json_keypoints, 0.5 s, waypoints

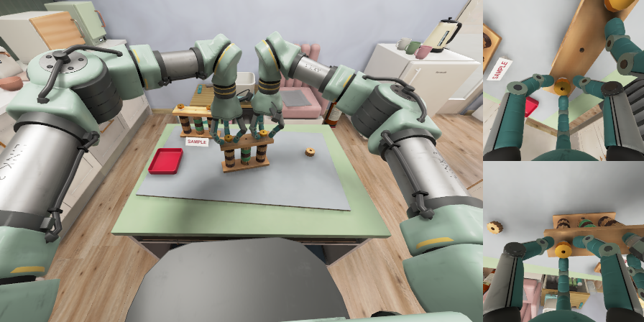R 588 -109 163, 0 0 -100, 40 92 0, 35, tips 0 -25 146, 22 13 147, -22 13 147. L 568 13 163, 0 0 -100, -40 -92 0, 36, tips 0 26 146, 23 -13 146, -22 -13 147. Base. Camera 107 -5 534, 69 -4 -73, -6 -100 0
{"right": {"points": [587.4, -108.8, 283.0, 576.5, -134.1, 163.0, 598.7, -83.5, 163.0], "thumb": [0.0, -25.5, 146.3], "index": [22.3, 12.9, 146.9], "middle": [-22.1, 13.2, 146.5]}, "left": {"points": [567.9, 13.2, 283.0, 556.4, -12.2, 163.1, 578.6, 38.9, 163.0], "thumb": [0.0, 25.7, 146.4], "index": [22.6, -13.0, 146.3], "middle": [-22.4, -13.0, 146.6]}, "base": [0.0, 0.0, 0.000]}

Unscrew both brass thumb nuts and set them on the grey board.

{"right": {"points": [587.1, -109.0, 283.6, 580.4, -127.6, 163.6, 593.8, -90.3, 163.6], "thumb": [0.0, -14.5, 146.3], "index": [11.3, 6.9, 146.9], "middle": [-12.1, 7.2, 146.5]}, "left": {"points": [567.4, 13.8, 282.6, 560.4, -5.6, 162.8, 573.6, 31.9, 162.5], "thumb": [0.0, 13.7, 146.4], "index": [12.6, -7.0, 146.3], "middle": [-12.4, -7.0, 146.6]}}
